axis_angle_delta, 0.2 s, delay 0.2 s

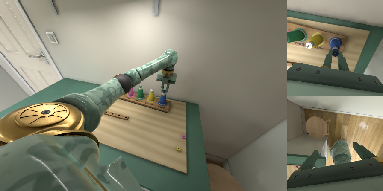R 388 -326 220, -1 0 -100, -65 -76 1, 110. L 601 371 153, 0 1 -100, 44 -90 0, 18. Base. Head 48 39. Camera 139 64 546, 52 58 -63, 74 -67 0

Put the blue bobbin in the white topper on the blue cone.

right position: 0.0 0.0 0.0
left position: 0.0 -0.1 -0.8; rotation: -0.21 -0.15 -0.97 0.1; gripper: 1.2
base: 0.0 0.0 0.0
head: -0.1 0.0
